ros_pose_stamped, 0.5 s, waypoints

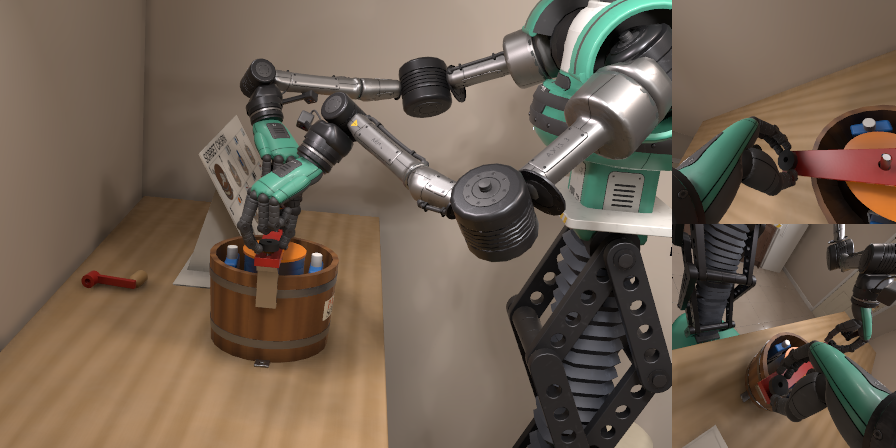R 505 -121 216, 0 0 -100, -53 85 0, 31, tips 15 23 124, 23 69 126, 7 70 125, -10 40 66, -22 39 59. L 504 122 213, 0 0 -100, -87 -49 0, 30, tips 15 -25 125, 23 -69 126, 6 -70 125, -10 -40 66, -22 -39 59. Base. Camera 396 1422 645, 1 -96 -29, -100 -3 8
right_pose: {position: {x: 0.5049, y: -0.1211, z: 0.2160}, orientation: {x: -0.277, y: 0.961, z: -0.002, w: 0.002}}
right_gripper: {position: 0.0311}
right_thumb: {thumb_x: 0.0146, thumb_y: 0.0235, thumb_z: 0.1242}
right_index: {index_x: 0.0234, index_y: 0.0693, index_z: 0.1256}
right_middle: {middle_x: 0.0065, middle_y: 0.0698, middle_z: 0.1253}
right_ring: {ring_x: -0.0098, ring_y: 0.0404, ring_z: 0.0660}
right_little: {little_x: -0.0217, little_y: 0.0394, little_z: 0.0591}
left_pose: {position: {x: 0.5043, y: 0.1217, z: 0.2127}, orientation: {x: 0.862, y: -0.507, z: 0.002, w: 0.001}}
left_gripper: {position: 0.0296}
left_thumb: {thumb_x: 0.0151, thumb_y: -0.0249, thumb_z: 0.1249}
left_index: {index_x: 0.0235, index_y: -0.0692, index_z: 0.1255}
left_middle: {middle_x: 0.0060, middle_y: -0.0698, middle_z: 0.1254}
left_ring: {ring_x: -0.0100, ring_y: -0.0403, ring_z: 0.0661}
left_little: {little_x: -0.0216, little_y: -0.0389, little_z: 0.0592}
base: {forward: 0.0000, left: 0.0000, turn_left: 0.000}

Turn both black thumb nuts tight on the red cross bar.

right_pose: {position: {x: 0.5048, y: -0.1230, z: 0.2151}, orientation: {x: -0.143, y: 0.990, z: -0.004, w: 0.002}}
right_gripper: {position: 0.0095}
right_thumb: {thumb_x: 0.0156, thumb_y: 0.0338, thumb_z: 0.1223}
right_index: {index_x: 0.0229, index_y: 0.0633, index_z: 0.1241}
right_middle: {middle_x: 0.0065, middle_y: 0.0645, middle_z: 0.1238}
right_ring: {ring_x: -0.0098, ring_y: 0.0404, ring_z: 0.0630}
right_little: {little_x: -0.0206, little_y: 0.0395, little_z: 0.0561}
left_pose: {position: {x: 0.5042, y: 0.1218, z: 0.2123}, orientation: {x: 0.785, y: -0.620, z: 0.001, w: 0.001}}
left_gripper: {position: 0.0087}
left_thumb: {thumb_x: 0.0163, thumb_y: -0.0443, thumb_z: 0.1193}
left_index: {index_x: 0.0226, index_y: -0.0598, index_z: 0.1232}
left_middle: {middle_x: 0.0059, middle_y: -0.0606, middle_z: 0.1225}
left_ring: {ring_x: -0.0099, ring_y: -0.0403, ring_z: 0.0636}
left_little: {little_x: -0.0206, little_y: -0.0389, little_z: 0.0562}
base: {forward: 0.0000, left: 0.0001, turn_left: 0.000}
